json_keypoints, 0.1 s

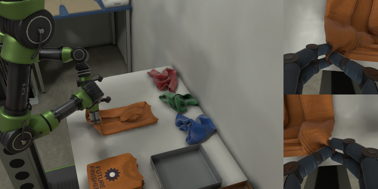R 250 -49 117, 1 0 -100, 0 -100 0, 0, tips 0 -5 142, 12 7 145, -12 6 145. L 248 97 118, 1 0 -100, 1 -100 0, 0, tips 0 5 141, 12 -8 145, -12 -5 144. Base. Camera 147 -1087 1152, 23 72 -65, 95 -30 0
{"right": {"points": [248.7, -48.5, 237.2, 249.6, -39.0, 117.2, 249.6, -59.0, 117.2], "thumb": [0.0, -5.3, 142.0], "index": [11.5, 7.3, 144.8], "middle": [-11.5, 6.0, 144.7]}, "left": {"points": [246.9, 96.9, 237.7, 248.1, 86.9, 117.7, 247.9, 106.9, 117.8], "thumb": [0.0, 5.0, 141.1], "index": [11.5, -7.7, 144.7], "middle": [-11.5, -5.1, 144.3]}, "base": [0.0, 0.0, 0.000]}

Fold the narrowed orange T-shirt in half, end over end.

{"right": {"points": [280.8, -51.6, 252.0, 281.1, -40.2, 132.2, 281.1, -60.2, 131.9], "thumb": [0.0, 17.1, 127.5], "index": [11.5, -13.2, 133.9], "middle": [-11.5, -13.2, 134.0]}, "left": {"points": [278.8, 103.1, 252.6, 279.7, 90.8, 132.8, 279.5, 110.8, 132.4], "thumb": [0.0, -16.0, 127.8], "index": [11.5, 12.0, 133.9], "middle": [-11.5, 13.4, 133.8]}, "base": [0.0, -0.1, 0.000]}
